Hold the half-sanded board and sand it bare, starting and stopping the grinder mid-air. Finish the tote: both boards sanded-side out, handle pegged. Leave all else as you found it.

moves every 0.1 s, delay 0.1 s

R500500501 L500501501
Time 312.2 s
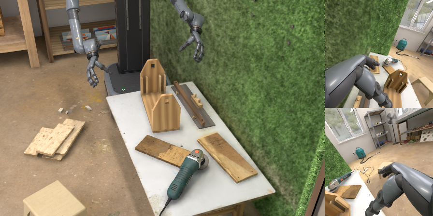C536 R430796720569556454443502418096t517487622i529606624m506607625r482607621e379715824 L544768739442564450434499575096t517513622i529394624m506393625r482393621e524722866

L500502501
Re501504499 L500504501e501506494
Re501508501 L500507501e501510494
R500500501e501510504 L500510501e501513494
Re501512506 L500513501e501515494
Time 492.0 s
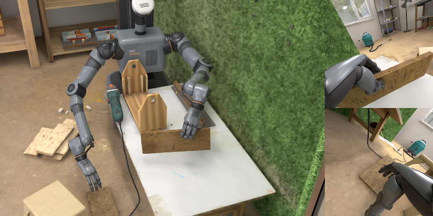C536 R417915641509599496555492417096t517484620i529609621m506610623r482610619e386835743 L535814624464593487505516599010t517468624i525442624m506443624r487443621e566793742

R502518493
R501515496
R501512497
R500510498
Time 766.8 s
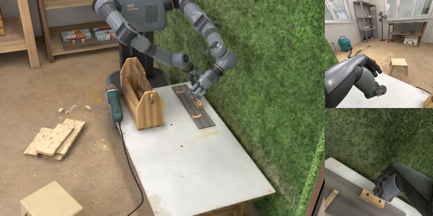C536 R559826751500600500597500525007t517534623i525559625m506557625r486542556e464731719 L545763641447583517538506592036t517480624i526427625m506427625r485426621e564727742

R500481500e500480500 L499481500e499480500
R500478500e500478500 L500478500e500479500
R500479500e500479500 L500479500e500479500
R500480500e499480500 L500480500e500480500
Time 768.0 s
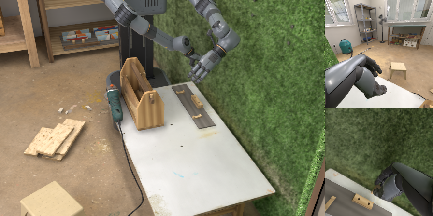C536 R559801751500600500597500525007t517534623i525559625m506557625r486542556e464706719 L545739641447583517538506592036t517480624i526427625m506427625r485426621e564702742

R500480501e500479500 L499479500e500480500
R500480500e500480500 L499480500e500480500
R500481500e499481500 L500480500e500480500
R500481500e499481500 L500481500e500480500
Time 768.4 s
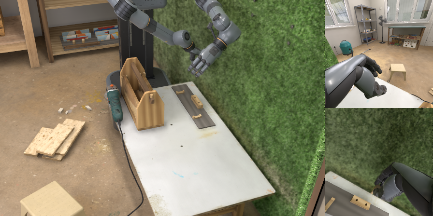C536 R559792751500600500597500525007t517534623i525559625m506557625r486542556e464697719 L544731641447583517538506592036t517480624i526427625m506427625r485426621e564694742

R500480500e500480500 L500480500e500480500
R500480500e500479500 L500480500e500480500
R500480500e500479500 L500480500e500480500
R500481500e500481500 L500481500e500481500
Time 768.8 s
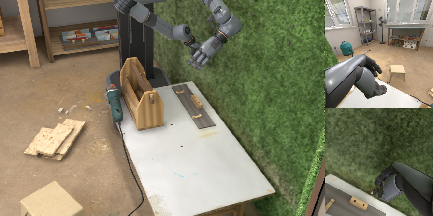C536 R560784751500600500597500525007t517534623i525559625m506557625r486542556e464689719 L544722641447583517538506592036t517480624i526427625m506427625r485426621e564686742

R500481500e499482500 L500482500e500482500
R499484500e499484500 L500484500e499483500
R499488500e500486501 L500487500e498484500
R500493500e500491502 L500492500e499488500
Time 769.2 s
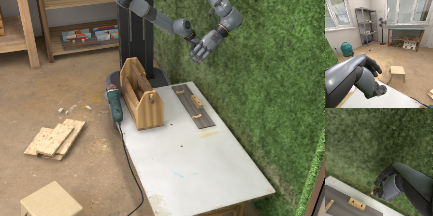C536 R559777751500600500597500525007t517534623i525559625m506557625r486542556e464681719 L545715641447583517538506592036t517480624i526427625m506427625r485426621e564678742

Re500496501 Le499495501
hold
hold
hold
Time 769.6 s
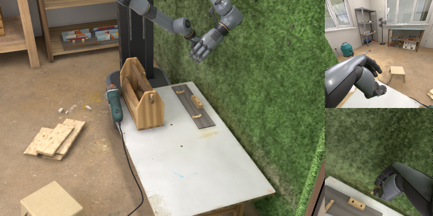C536 R559776751500600500597500525007t517534623i525559625m506557625r486542556e464679720 L545714641447583517538506592036t517480624i526427625m506427625r485426621e564675742

R496499502
R479500508498500500500
R461500514497501500500t500512497m500494498
R452500517496501500500t500512496i500493497
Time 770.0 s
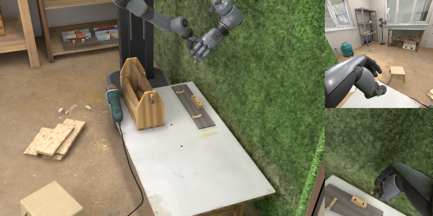C536 R554776753500600498597501525007t517534623i525559625m506557625r486542556e461681718 L545714641447583517538506592036t517480624i526427625m506427625r485426621e564675741

R451500518496500500500t500514495i499492497m500493497e462511490
R451501518497500501500t501516494m500491496
R451501518497500501500t502517494i499492497
R451502517498499501500
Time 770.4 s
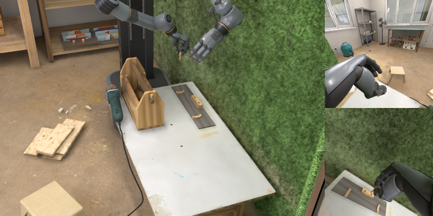C536 R532776760500600493597502524007t516535623i525559624m506557625r486542556e443687713 L545713641447583517538506592036t517480624i526427625m506427625r485426621e564674741

R451501516499498500500
R451500515500498500500e463501499
R452500514500497501500
R453499513502497501500
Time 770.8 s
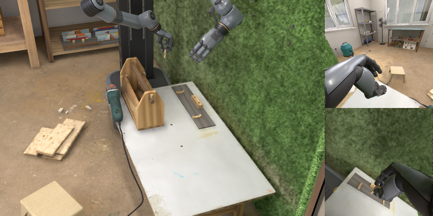C536 R511776767501600491597502526006t516535623i525559624m506557625r486542556e426690712 L545713641447583517538506592036t517480624i526427625m506427625r485426621e564674741

R453499513503496500500
R454499511504495500500
R454499510504495500500
R454499510505495500500e457484510
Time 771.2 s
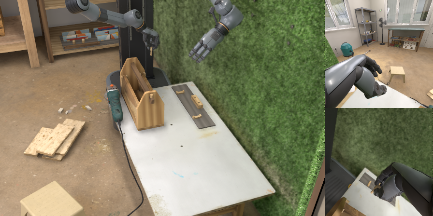C536 R491775772501600495595500532006t516535623i525559624m506557625r486542556e408688714 L545713641447583517538506592036t517480624i526427625m506427625r485426621e564674741

R454499510506494499500e458481513
R453498510506494499500
R455500510506495500500
R466507507505496500500
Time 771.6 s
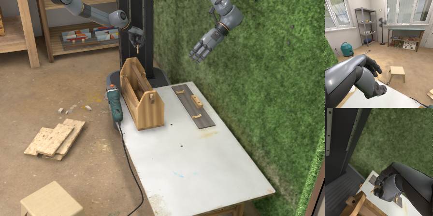C536 R471774777503600504592496539006t516535623i525559624m506557625r486542556e389681721 L545713641447583517538506592036t517480624i526427625m506427625r485426621e564675741

R479515504503497500500
R490520501t502514496i499493498m500492496
R497520500t502511497i500494498m500493497r500501500
R500512500
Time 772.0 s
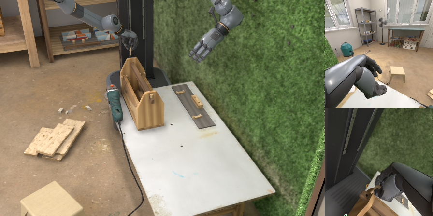C536 R463781778503600507590494542007t516535623i525559624m506557625r486542556e380680727 L545713641447583517538506592036t517480624i526427625m506427625r485426621e564675741

R501504500
hold
hold
R501502502
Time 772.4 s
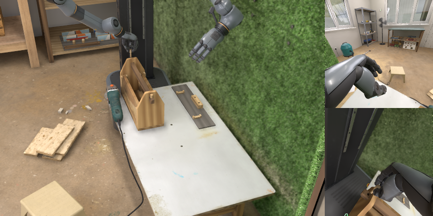C536 R464783778503600507590494542007t517534624i525559624m506557625r486543556e380683728 L545713641447583517538506592036t517480624i526427625m506427625r485426621e564675741

R501504503
R500506502
R499508500
R499509499
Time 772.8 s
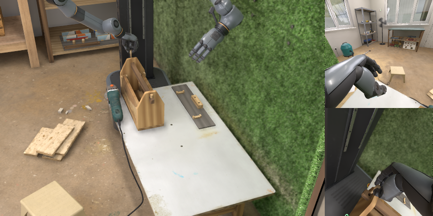C536 R464785779503600507590494542007t517534624i525559624m506557625r486543556e381685728 L545713641447583517538506592036t517480624i526427625m506427625r485426621e564675741

R499509500
R500507500
R501504500
R502502499
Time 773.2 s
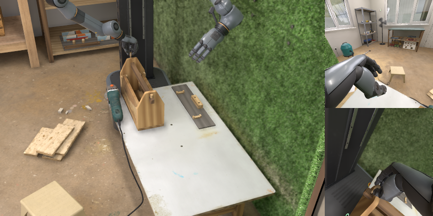C536 R464788779503600507590494542007t517534624i525559624m506557625r486543556e380687729 L545713641447583517538506592036t517480624i526427625m506427625r485426621e564675741

R502502499
R501503500
R501503500
R501503500
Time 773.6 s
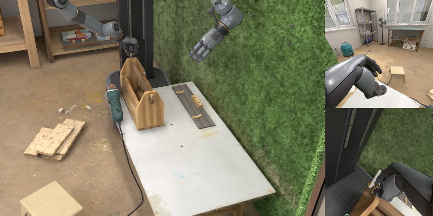C536 R464789779503600507590494542007t517534624i525559624m506557625r486543556e381688729 L545713641447583517538506592036t517480624i526427625m506427625r485426621e564675741

R500504500t501514496m500493497
R499504501t501515495i499493498m500492496
R499504501t501517494i499492497
R500504501m500491496
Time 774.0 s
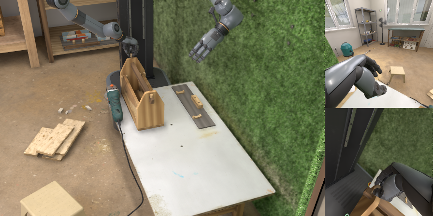C536 R464790779503600507590494542007t517535624i525559624m506557625r486543556e381689729 L545713641447583517538506592036t517480624i526427625m506427625r485426621e564675741

R500504500
hold
R499504499
hold
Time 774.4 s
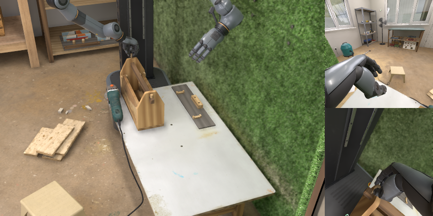C536 R464790779503600507590494542006t517535623i525559624m506557625r486543556e381690730 L545713641447583517538506592036t517480624i526427625m506427625r485426621e564675741

hold
R499504500t502520493i499490497m500489495
R499505500t504530486i499484493m500484491r500499501
Rt505534483i499482492m500482490
R500502500t503526489i499486495m500486493
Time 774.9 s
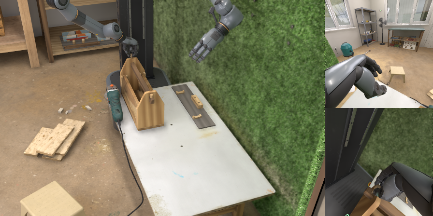C536 R464791779503600507590494542006t517535623i525558624m506557625r486543556e381690730 L545713641447583517538506592036t517480624i526427625m506427625r485426621e564675741

Rt501509498i500496499m500495498r500501499
Rt500499500i500501500m500501500r500501499
Rt500498500i500501500
Rt500498500i500502500m500502500
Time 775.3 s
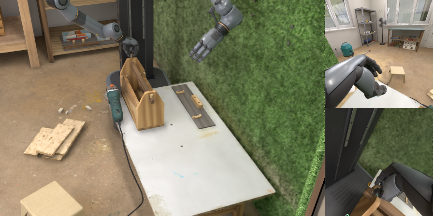C536 R464791779503600507590494542008t517534624i525560625m506558625r486543556e381690730 L545713641447583517538506592036t517480624i526427625m506427625r485426621e564675741

Rt500498500i500502500m500503500
Rt500495500i501506500m500508500r500499502
Rt500490500i501509500m500514500r500498505
Rt500493500i501507500m500515500r500497506
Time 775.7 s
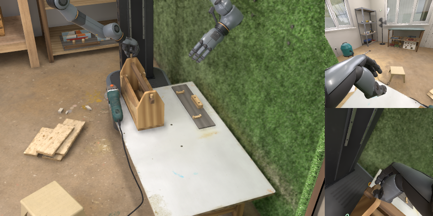C536 R464791779503600507590494542016t517530624i525564625m506561624r486543557e381690730 L545713641447583517538506592036t517480624i526427625m506427625r485426621e564675741

R500500500m500512500r500498507
Rr500499505
Rm500498501r500500504
Rm500495501
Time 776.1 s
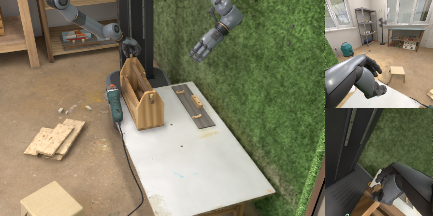C536 R464792779503600507590494542031t517524624i526569625m506575624r487540565e381690730 L545713641447583517538506592036t517480624i526427625m506427625r485426621e564675741

hold
Rm500497500
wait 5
R500499500
R500491500
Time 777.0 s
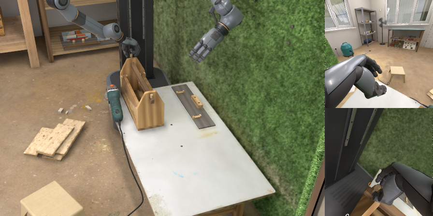C536 R464792779503600507590494542029t517524624i526569625m506569625r487540566e381690730 L545713641447583517538506592036t517480624i526427625m506427625r485426621e564674741

R499484500
R493484500498500501500
R487489501496500502500
R485495502495500503500
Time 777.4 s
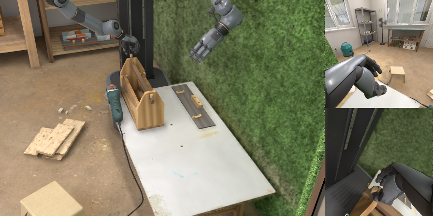C536 R463786779503600506590495542029t517524624i526569625m506569625r487540566e380686729 L545713641447583517538506592036t517480624i526427625m506427625r485426621e564675741

R487500502496500502500
R492504501498500501500
R497507500
R500508500
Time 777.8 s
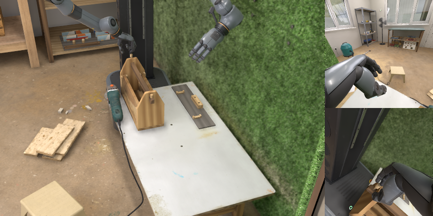C536 R458786779500600501591500542029t517524624i526569625m506569625r487540566e377684731 L545713641447583517538506592036t517480624i526427625m506427625r485426621e564675741

R500508500
R499509500
R499510500m500504502
R499511499m500507503
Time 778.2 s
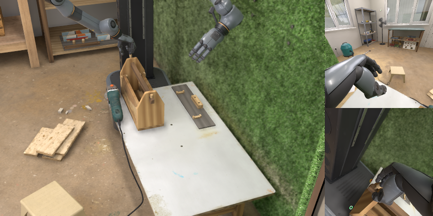C536 R458788780500600501590499543026t517524624i526569625m506564622r487540566e377686732 L545713641447583517538506592036t517480624i526427625m506427625r485426621e564674741

R499511499m500509504
R499511500m500511505
R499513499m500513506
R499513499m500514506
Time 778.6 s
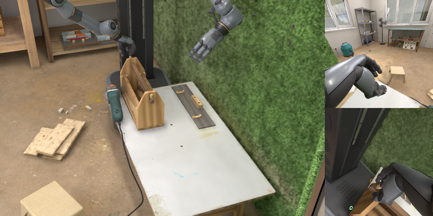C536 R458791780501600500590499543025t517524624i526569625m506563621r487540566e377688733 L545713641447583517538506592036t517480624i526427625m506427625r485426621e564674741

R499512500500500501500m500514506
R499511500
R499511500m500513505
Rm500514506
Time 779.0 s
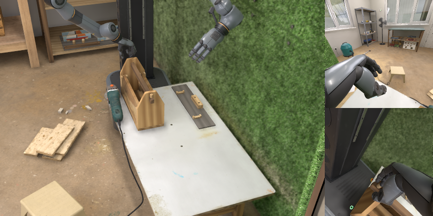C536 R458794779501600500590499543027t517524624i526569625m506566623r487540566e377690734 L545713641447583517538506592036t517480624i526427625m506427625r485426621e564674741

Rm500516507
Rm500517507
Rm500518508
Rm500519508
Rm500520508
R497508499m500521508
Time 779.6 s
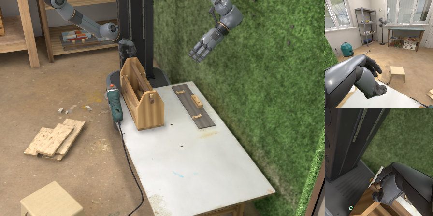C536 R458794780502600500590498543026t517524624i526569625m506565622r487540566e377691735 L545713641447583517538506592036t517480624i526427625m506427625r485426621e564675741

R497498499m500522508e507495491 L500500500
R498487500t500498500i500502500m500525506
R500479501t500492500i501508500m500529502
R500473501t500487500i501513500m500510496
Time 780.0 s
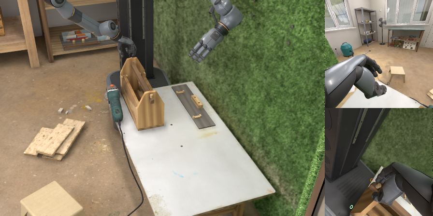C536 R458790780500600500591499542038t517523624i526570625m506586630r487540566e377688733 L544714641447583517538506592036t517480624i526427625m506427625r485426621e564675742

R500471501t500486500i501513500m500498496
R500473500m500492497
R500484500
R500495500m500497499
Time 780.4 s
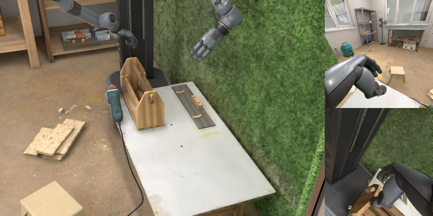C536 R458779779500600500591500542060t517509624i527584625m506587625r487540566e377679730 L545713641447583517538506592036t517480624i526427625m506427625r485426621e564675742

hold
Rm500499500
R500500501
R500496501e501496499 L500496500e500496500
R500489500e501489499 L500488500e500489500
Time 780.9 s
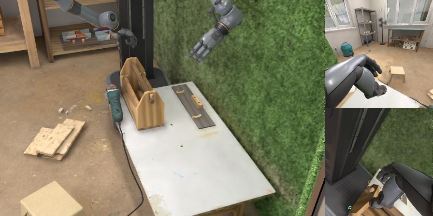C536 R458778780500600500591500543060t517508624i527585625m506585625r487540566e377678729 L545713641447583517538506592036t517480624i526427625m506427625r485426621e564674742

R501481500e501481499 L500480500e501482500
R500475500e500476499 L500475501e502479501
R500474500e500475499 L500474501e502479501
R500478500e500478500 L500478500e500479500
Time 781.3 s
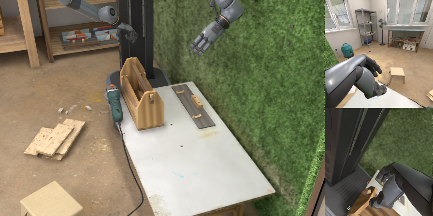C536 R458769780500600500591500543060t517508624i527585625m506585625r487540566e377670729 L545704641447583517538506592036t517480624i526427625m506427625r485426621e564668742

R500481500e500481500 L499481500e499480500
R500480500e500480500 L499479500e500479500
R500479500e500479500 L500479500e500479500
R500481500e500481500 L500481500e500480500
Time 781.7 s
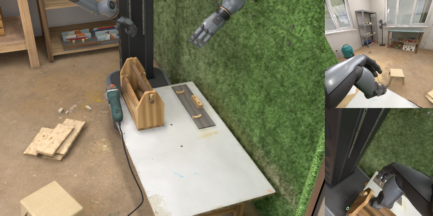C536 R458760780500600500590500543060t517508624i527585625m506585625r487540566e377661729 L544695641447583517538506592036t517480624i526427625m506427625r485426621e564659742

R500482500e500482500 L500483500e500482500
R500487500e500486501 L500486500e499484500
R500494500e501492501 Le498489500
hold
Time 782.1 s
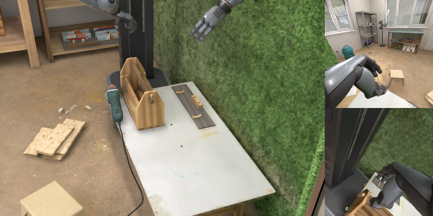C536 R458753780500600500591500542060t517508624i527585625m506585625r487540566e377653729 L544688641447583517538506592036t517480624i526427625m506427625r485426621e564651742

R500500500
hold
hold
hold
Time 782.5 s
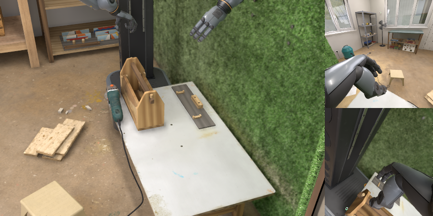C536 R458754780500600500590500543060t517508624i527585625m506585625r487540566e377653729 L544689641447583517538506592036t517480624i526427625m506427625r485426621e564650742

hold
hold
hold
hold
